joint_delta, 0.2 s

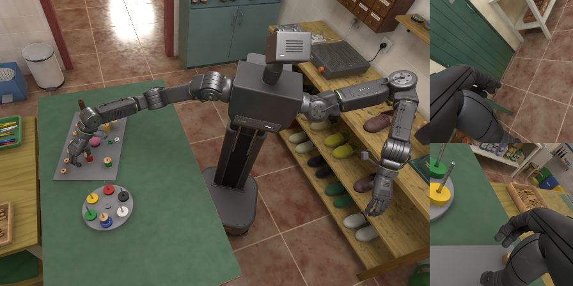R joints -16 53 44 75 59 -62 -15, 356 -697 104, 4 -1 -100, 90 -43 4, 42, tips 13 12 105, 20 66 105, 5 66 105, -8 34 55, -18 33 50. L joints 32 122 -31 126 101 -43 23, 393 410 333, 0 0 -100, -100 0 0, 81, tips 13 10 103, 18 -89 104, 3 -90 105, -11 -90 102, -24 -88 86. Torso joints 815. Base. Camera 920 -145 1156, -61 -1 -79, -18 98 12

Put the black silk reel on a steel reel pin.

R478509559396541509396501t500500500i500500500m500500500r500500499l500500500 L500500501500499500501500 B500500500
